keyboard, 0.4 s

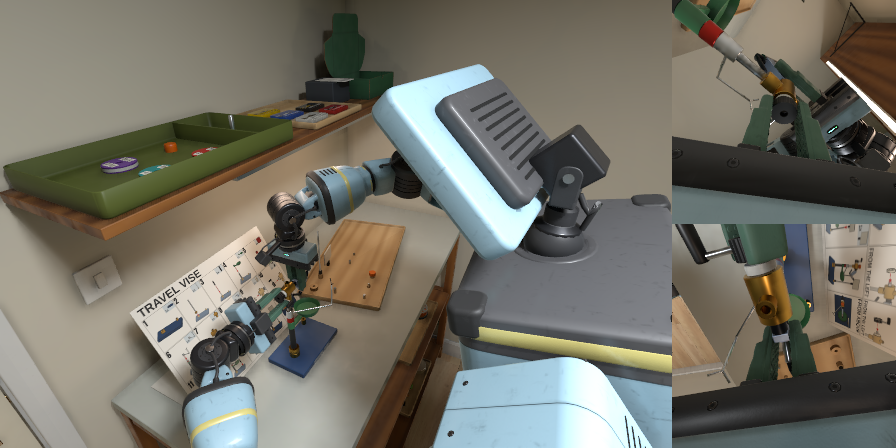R -114 559 723, 4 100 6, -89 1 46, 13. L -152 545 650, 49 1 87, -42 -88 24, 24. Base. Camera 782, -2 48 88, 100 4 0

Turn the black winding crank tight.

R> x13 L> i19 j35 x24
